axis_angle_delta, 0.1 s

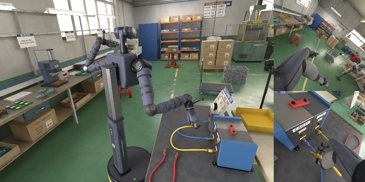R 288 -570 146, 32 6 -95, -54 -81 -23, 13, tips 16 35 123, 24 63 125, 6 63 124, -10 43 56, -22 42 51. L 227 433 712, 87 -40 -31, -40 -91 4, 96, tips 15 12 123, 21 -106 124, 4 -106 125, -13 -107 122, -28 -104 102. Base. Camera -612 -1141 867, 51 77 -38, 82 -57 -6

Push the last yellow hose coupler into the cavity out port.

right position: -0.3 -2.3 -0.4; rotation: 0.47 -0.26 -0.84 9.5; gripper: 0.0; thumb: 0.3 1.6 -0.6; index: -0.2 -1.0 -0.3; middle: 0.0 -0.8 -0.4; ring: 0.0 0.0 0.0; little: 0.1 -0.1 0.1
left position: 0.0 0.0 0.0
base: 0.0 0.0 0.0
